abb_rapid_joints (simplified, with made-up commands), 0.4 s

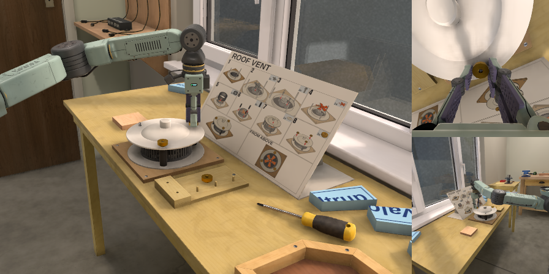R joints -33 99 82 70 84 100 169, 842 -24 101, 0 0 -100, 45 89 0, 28. Torso joints 580. Base. Camera 264 -1075 568, 47 79 -40, 86 -50 1
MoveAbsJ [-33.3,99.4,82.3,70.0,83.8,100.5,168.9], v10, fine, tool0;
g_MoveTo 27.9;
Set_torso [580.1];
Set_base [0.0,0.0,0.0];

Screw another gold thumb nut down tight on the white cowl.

g_MoveTo 43.0;
Set_base [0.0,-0.2,0.0];
